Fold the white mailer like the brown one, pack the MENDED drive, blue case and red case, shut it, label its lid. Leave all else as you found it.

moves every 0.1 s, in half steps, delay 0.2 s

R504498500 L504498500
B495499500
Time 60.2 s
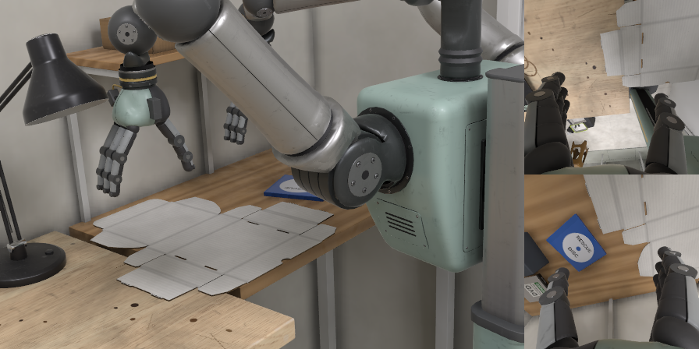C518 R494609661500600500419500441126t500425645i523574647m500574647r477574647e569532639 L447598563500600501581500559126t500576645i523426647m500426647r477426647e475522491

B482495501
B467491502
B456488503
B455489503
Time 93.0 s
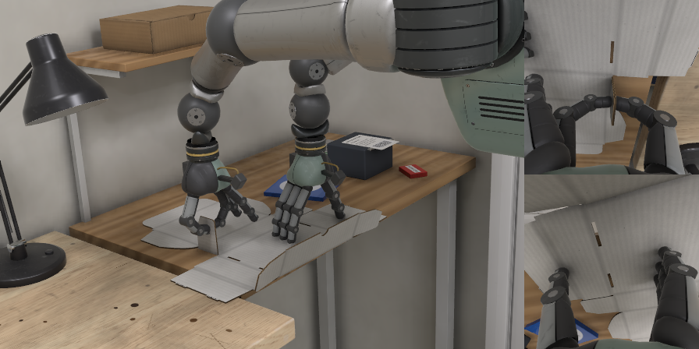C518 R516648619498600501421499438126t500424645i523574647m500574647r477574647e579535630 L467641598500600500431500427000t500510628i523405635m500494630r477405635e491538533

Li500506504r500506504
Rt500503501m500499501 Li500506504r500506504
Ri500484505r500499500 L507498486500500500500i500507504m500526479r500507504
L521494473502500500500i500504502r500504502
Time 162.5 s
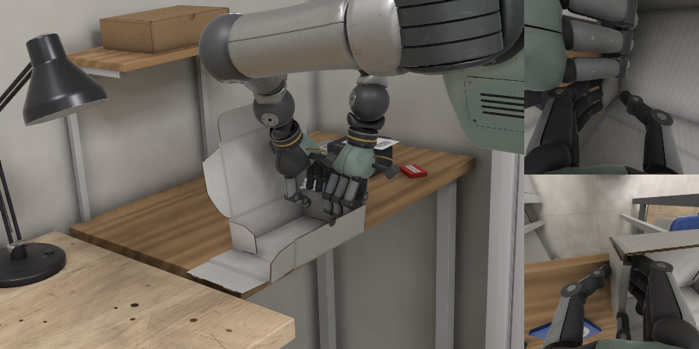C518 R534646621478597494437481425007t500492645i523517646m500516646r477515646e613539641 L517635628529587540439549437024t500521645i523478647m500479647r477480647e488544529

L498528492
L498530490
L496534490i500510499
L496536490m500505499
Li500511498m500505498r500500499
L496536490
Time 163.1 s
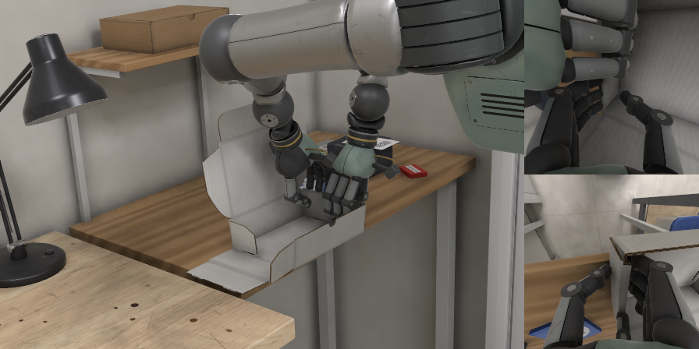C518 R534646621478597494437481425007t500492645i523517647m500516646r477516646e613539641 L517635628529587540440549438024t500521645i523478647m500479647r477480647e488544529

Lm500506498
Li500512499
Li500513499r500501500
Lm500507499
Rt500505498i500497499m500497499r500496499 L498530490i500514499
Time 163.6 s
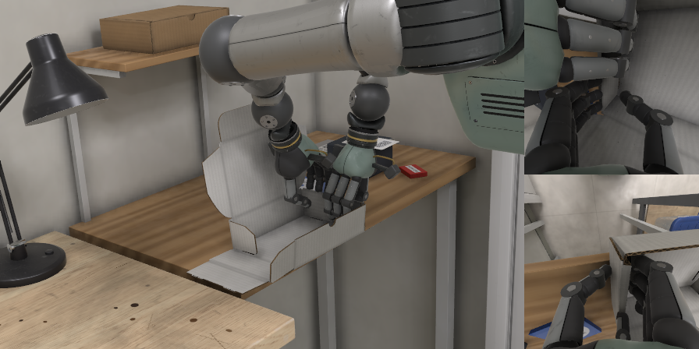C518 R534646621478597494437481425007t500492645i523517647m500516646r477516646e612539641 L517635628530586541440550438025t500521645i523478646m500479646r477479646e488545529

Rt500514493i500493497m500493498r500492497 L496510490r500502501
Rt500523486i500487495m500487495r500487494 L493488486
R500496498t500525484i500486494m500486494r500485493 L487470477i500514498m500508498
R502494498t500524485m500485494 L476456459500500502500i500513496m500504499r500500499
Rt500523486i500486495r500484494 L467456434502500498500i500502499m500497501r500499500e445472443
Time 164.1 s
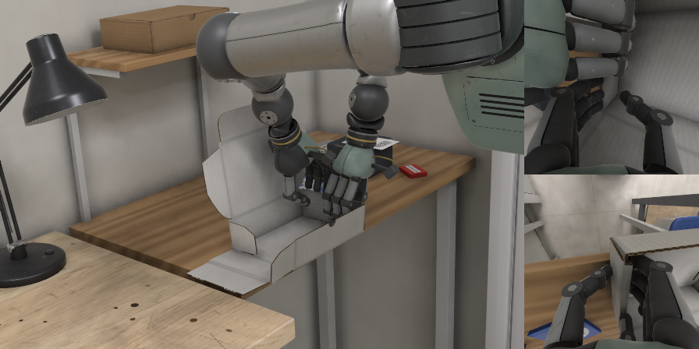C518 R534646621478597493437481425004t500494644i523516646m500516646r477515646e613539641 L516633627528588539439548436020t500521645i523481648m500483646r477481647e487543528

L468470414502500494500i500492501m500495501r500499500e440480427
L499482406502502492500i500490501m500495501
L539492408502502492500i500492501
L566498413502502494500
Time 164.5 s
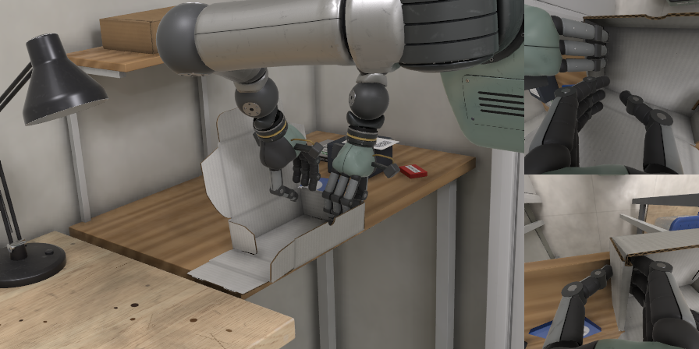C518 R534645621478597494437481425003t500494644i523516646m500516645r477515646e613538641 L510626612530587540441550437022t500521645i523486646m500482646r477480647e476538516

L574502422502502494500
L583516432502502492500e491524472
L586528450502500492500i500499500
L581540480
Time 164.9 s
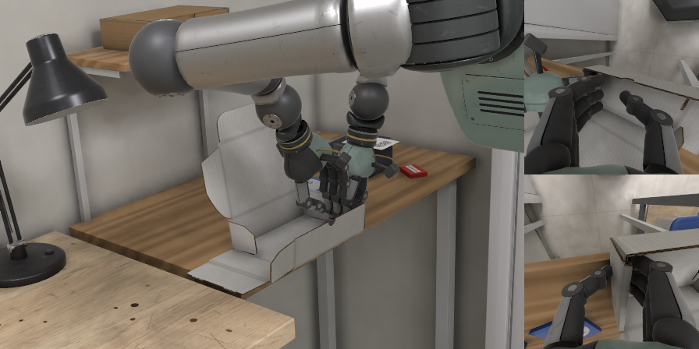C518 R534645621478597494437481425003t500494644i523516646m500516645r477515646e613538641 L524626595535584541442553438023t500521645i523481647m500480646r477480647e469541502

L567546515
L556552535500502498500
L542546542
L525530529
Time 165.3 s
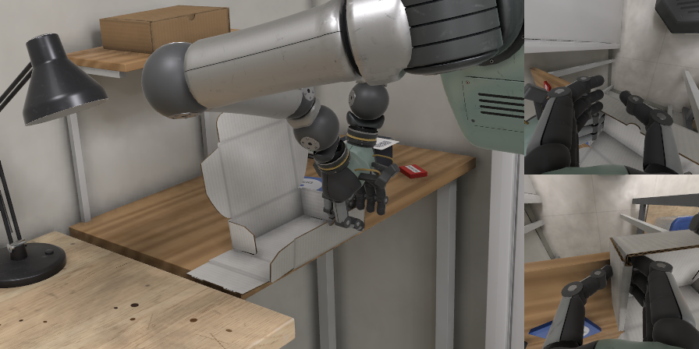C518 R534645621478597494437481425003t500494644i523516646m500516645r477515646e613538641 L540635593537583541444555438023t500521645i523480647m500480646r477480647e471549504

L510512509
hold
L500498496
hold
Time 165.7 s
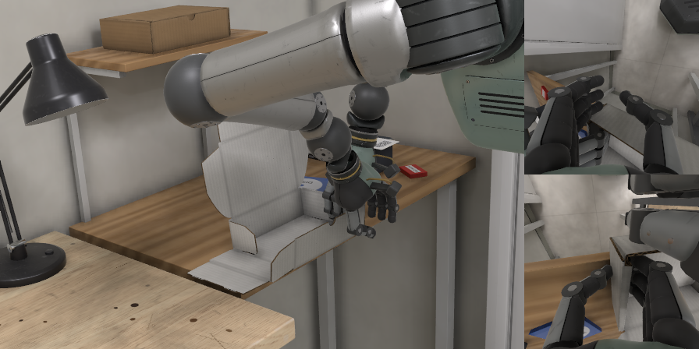C518 R534645621478597494437481425003t500494644i523516646m500516645r477515646e613538641 L545641599538583541444556439023t500521645i523480647m500480646r477480647e477554511

hold
hold
hold
L492498502
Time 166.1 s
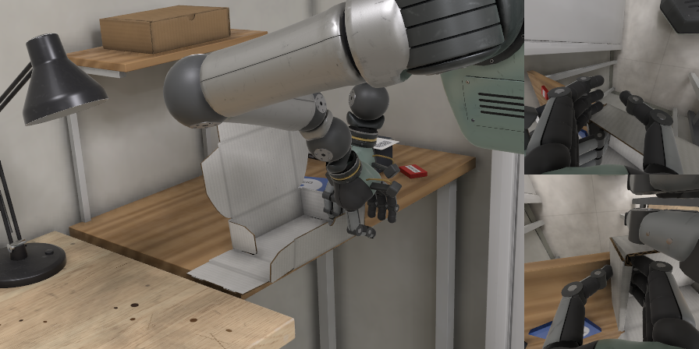C518 R534645621478597494437481425003t500494644i523516646m500516645r477515646e613538641 L545641599538583541444556439023t500521645i523480647m500480646r477480647e477554511

L484498509e502492508
L485498513
L487498511
L487498511
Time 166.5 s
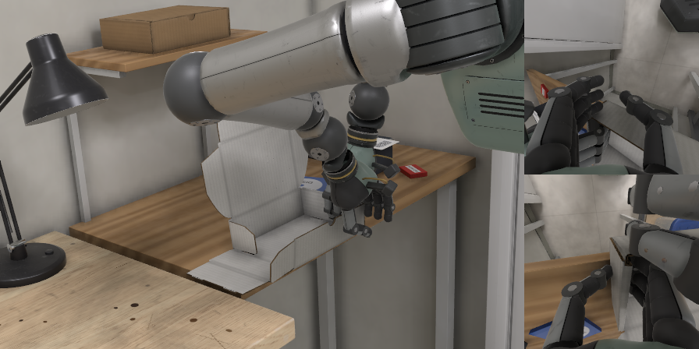C518 R534645621478597494437481425003t500494644i523516646m500516645r477515646e613538641 L543640601538583541444556439023t500521645i523480647m500480646r477480647e477554512

L488498509
L492498504
hold
L496498500
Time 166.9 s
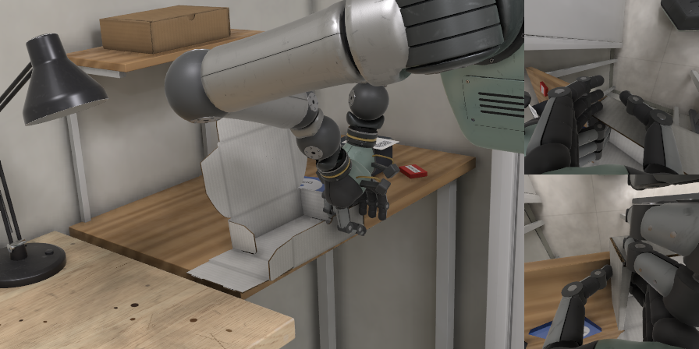C518 R534645621478597494437481425003t500494644i523516646m500515645r477515646e613538641 L541641603538583541444556439023t500521645i523480647m500480646r477480647e477553513

hold
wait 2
L494498502t500496500i500504500m500503500r500504500
Lt500495500i500505500m500505500r500506500
L494498502t500495500i500505500
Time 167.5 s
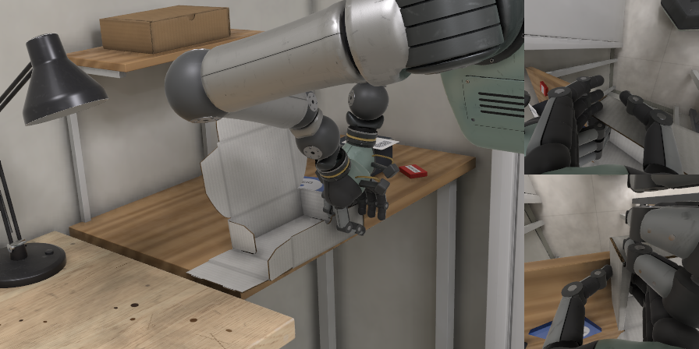C518 R534645621478597494437481425003t500494644i523516646m500515645r477515646e613538641 L540640603538583541444556439023t500521645i523480647m500480646r477480647e477553513

L498498498t500495500i500505500m500505500r500506500
L511492481t500495500i500505500m500505500r500507499
L522480463t500495500i500505500m500505500r500507499
L505456450t500495500i500505500m500505500r500507499
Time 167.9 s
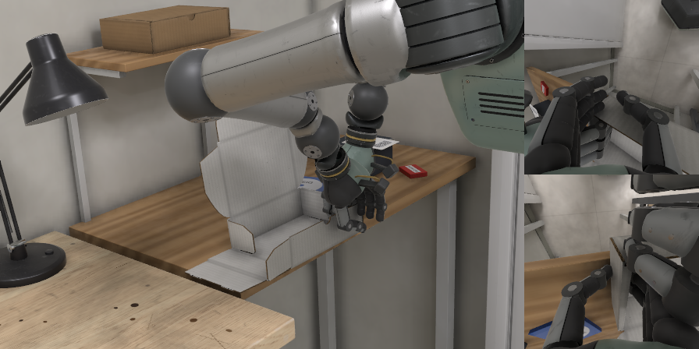C518 R533646621479597494437481425003t500494644i523516646m500516645r477515646e612538641 L541640603538583541444556439013t500516645i523486647m500486647r477483648e477553513

L471438447t500495500i500505500m500505500r500506500e462454456
L442436453494500506500t500495500i500505500m500505500r500505500e466440464
L424444464487500513500t500495500i500505500m500505500r500505500e477438479
L417460476483498517500t500496498i500502499m500502499r500502499e488438495
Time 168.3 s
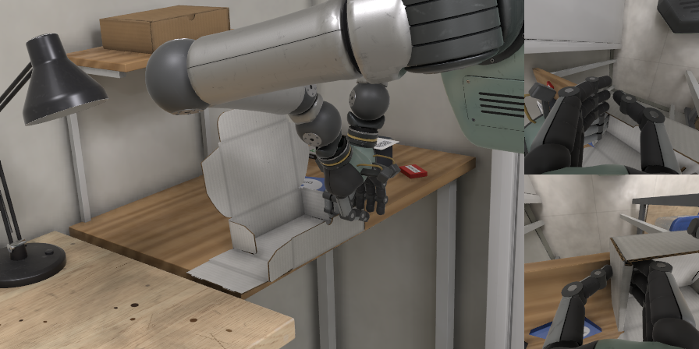C518 R534645621478597494437481425003t500494644i523516646m500515645r477515646e613538641 L538630593537583541444555439002t500511645i523491647m500491647r477492647e472548506

L407468483479498521500t500487494i500507497m500507497r500507497
L405476489479500523500t500484492i500508496m500509496r500508496
L406480497479500523500t500492497i500504499m500506498r500504499
Rt500522487i500485494r500484493 L404492507477500525500t500499500i500498501m500504499r500498501
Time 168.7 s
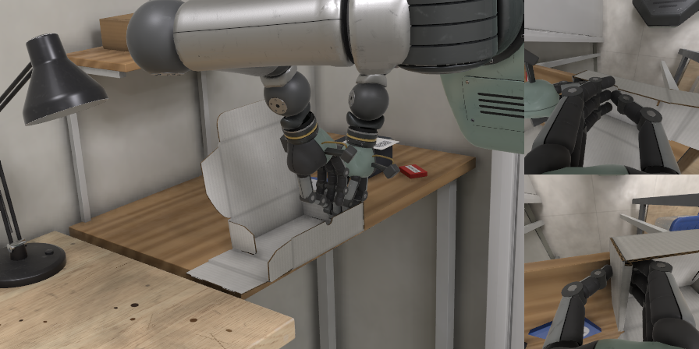C518 R534646621478597494437481425003t500494644i523516646m500515645r477515646e613538641 L519622588525592530438539432000t500506644i523497645m500493647r477497645e468535503

L403504517477498525500t500501500i500496502m500504499r500496502
L407514525479498525500e543480568
L411516526479500523500e550482572
L425522518485500519500
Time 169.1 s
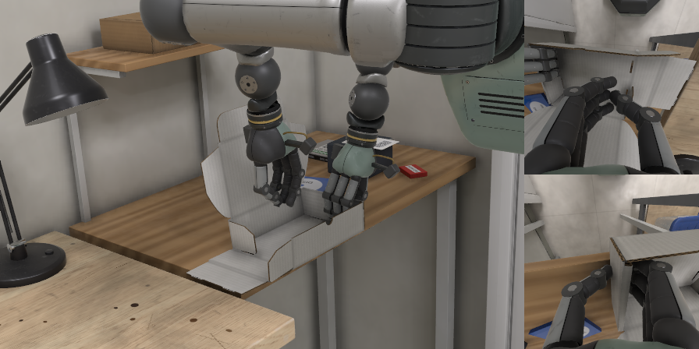C518 R534645621479597494437481425003t500494644i523516646m500515645r477515646e613538641 L498622590509599514434516427000t500506644i523497645m500492647r477497645e472526511

L442528505491500512500t500498499
L468522496494500508500
L486508495
hold
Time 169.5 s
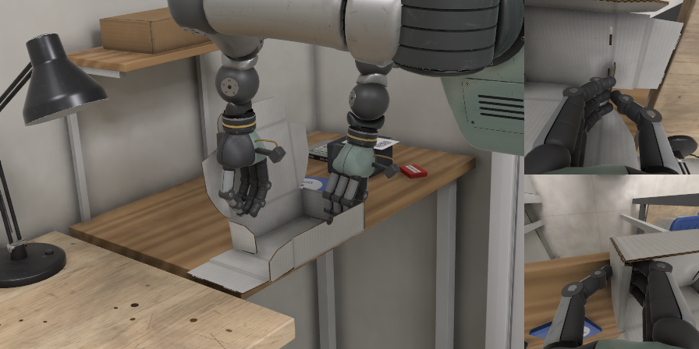C518 R534646621478597494437481425003t500494644i523516646m500515645r477515646e613539641 L483628593497600504432501426000t500507644i523497646m500492647r477497646e480525522

hold
L502500498
hold
L502502498502500502500
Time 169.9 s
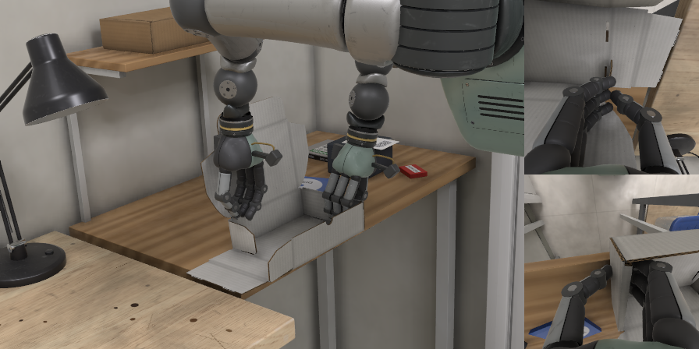C518 R534645621478597494437481425003t500494644i523516646m500515645r477514646e613539641 L482628593496600503432500426000t500507644i523497646m500492647r477497646e481526523

L508514498511500511500
L512524495519502519500
L512526495515502515500
L508522496506500506500
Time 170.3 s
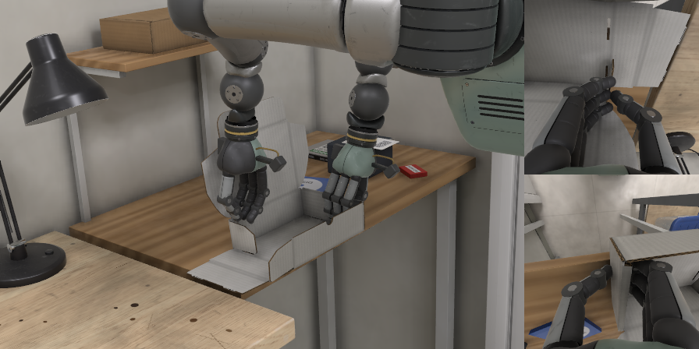C518 R534646621478597494437481425003t500494644i523516646m500515645r477515646e613539641 L483631594490599508432499426000t500507644i523497646m500492647r477497646e480526522

L506520494t500497499
L506518492t500495499i500501500m500504499r500501500
L504518492t500496499
hold
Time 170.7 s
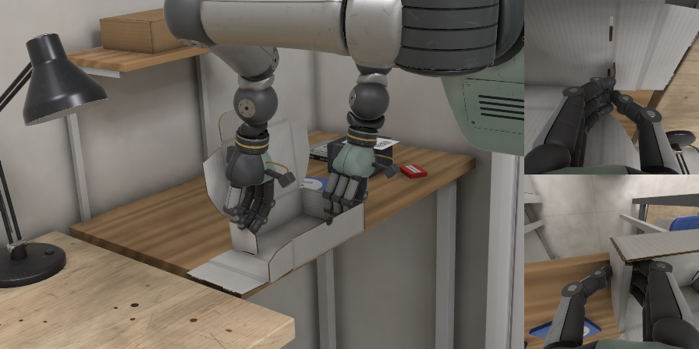C518 R534645621478597494437481425003t500494644i523516646m500515645r477515646e613539641 L485634593485598513432500427000t500506644i523497646m500493647r477497645e479529520

Lm500504498
hold
hold
R498500498506502492500
R498504498513504483500e445490491
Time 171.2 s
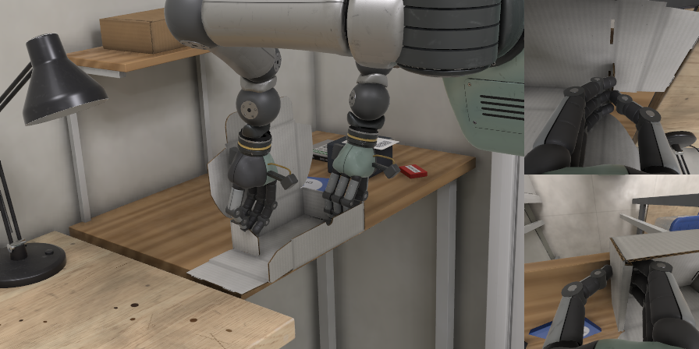C518 R534645621478597494437481425003t500494644i523516646m500515645r477515646e613539641 L485635593485598514432500427000t500505644i523497646m500494647r477498644e478529520

R496504496515504481500
R496504496517504481500
R496506498517504479500
R498510498515504479500i500487495m500488496
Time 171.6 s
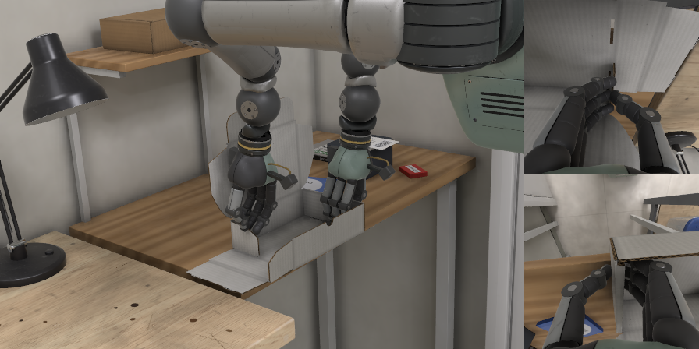C518 R534646620489599503434494425003t500494644i523515645m500515645r477514645e604537640 L485635593485598514432500427000t500505644i523497646m500494647r477498644e479529520

R498512498515504479500
R498516500515504481500
R500516500509504488500
R500516502504502494500t500527483i500489496r500489497
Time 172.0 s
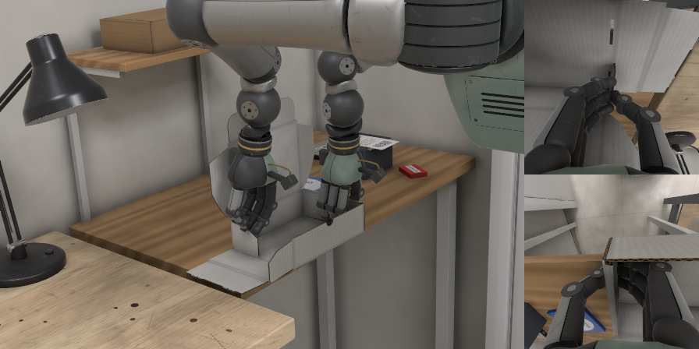C518 R533646620502599515433512427003t500493644i523514645m500514644r477513644e591537635 L485635593485598514432500427000t500505644i523497646m500494647r477498644e479529520

hold
hold
hold
hold
